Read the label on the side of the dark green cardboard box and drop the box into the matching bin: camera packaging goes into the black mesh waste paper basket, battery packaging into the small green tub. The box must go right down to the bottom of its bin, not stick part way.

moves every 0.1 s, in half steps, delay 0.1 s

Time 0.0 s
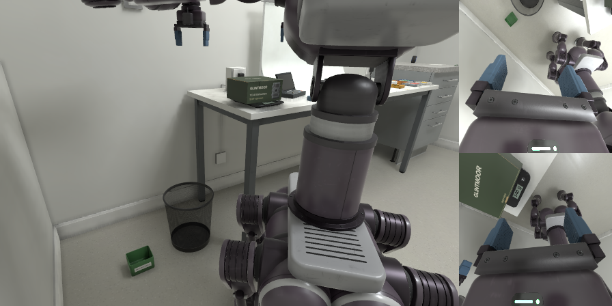C523 R565497534500600501598501478094e646466505 L465503509500600501598500478094e416468437

hold
L503504501501498496500
L508512504501496491500
L513524508503492484500
L519534512504488475500
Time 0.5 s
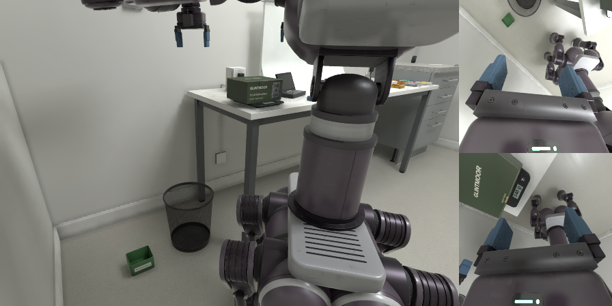C523 R566497534500600501598501478094e646466505 L466505510506600502598494481094e416471437

L525540517506484468500
L525542517507484466500
L527544516507484466500
L527544518507484466500
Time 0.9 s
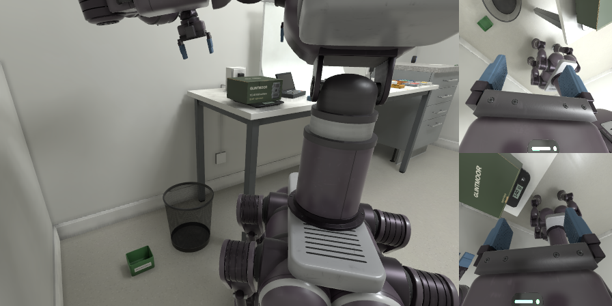C523 R566497534500600501598501478094e646466505 L471514513529596508596472491094e418481433

L527544518507484466500
L526542519505482465500
L525542517505482465500
L526542519507484466500
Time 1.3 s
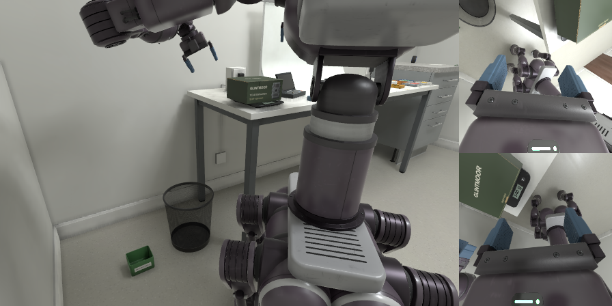C523 R565497534500600501598501478094e646466505 L477522517550585516586449501094e422494429

L526542519507484466500
L526542519507482466500
L525540517507482466500
L525540517507484466500
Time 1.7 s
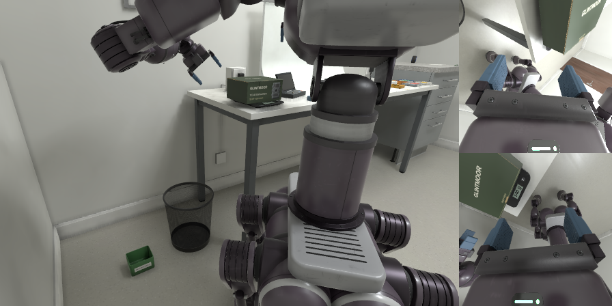C523 R565497534500600501598501478094e646466505 L482531521567569527570429507094e429509425

L525540517505484466500
L524542519505484466500
L524540519505484465500
L524540519507482464500
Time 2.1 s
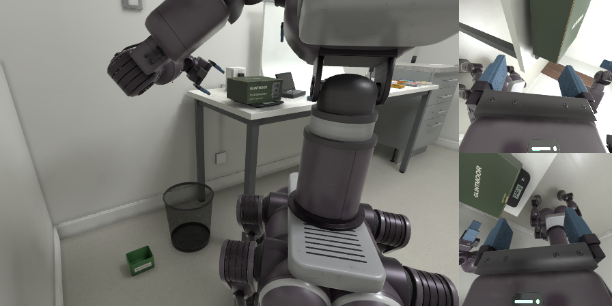C523 R565497534500600501598501478094e646466505 L487539525578550537550414511094e439523422

L523538517507482466500
L526536519506484468500
L532526525505486473500
L542516530503488478500
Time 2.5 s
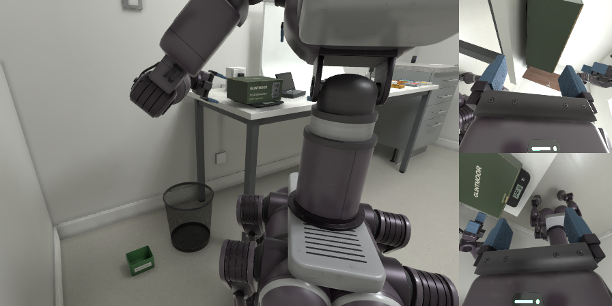C523 R565497534500600501598501478094e646466505 L492546529582529548527404512094e452535420

L544504529503492484500
L536500524502494489500
L522500514
hold
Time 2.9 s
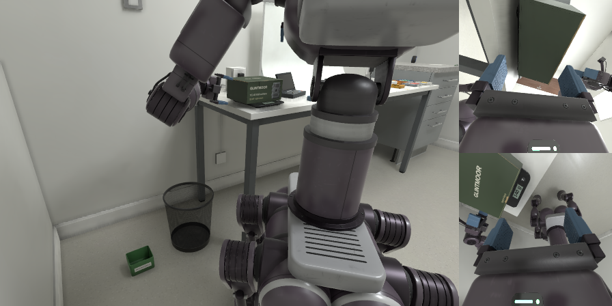C523 R565497534500600501598501478094e646466505 L499547534582521553518402511094e458540423

L501498502500500500500
hold
L500500500
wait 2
L502500499
L513498506
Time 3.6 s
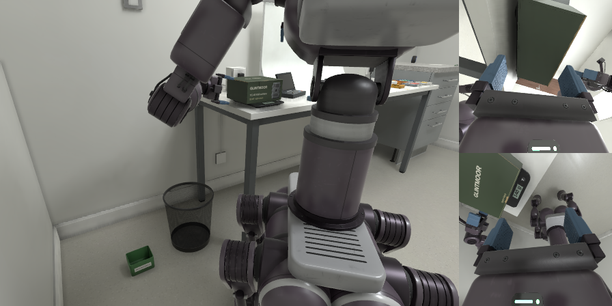C523 R565497534500600501598501478094e646466505 L500547534582521553518402511094e458540423

L524496515
L531496521
L533498520
L527500518
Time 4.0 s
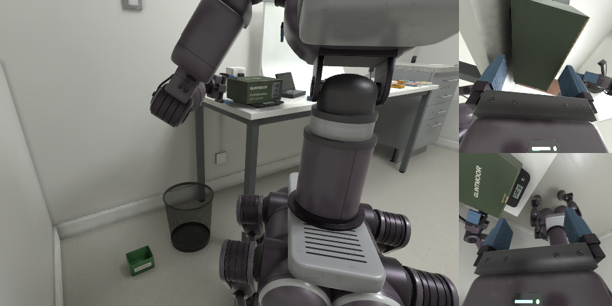C523 R565497534500600501598501478094e646466505 L505546538582521553518402511094e460541427

L521504512501500497500
L513506508506500492500
L510508505508500487500
L508506506511500483500
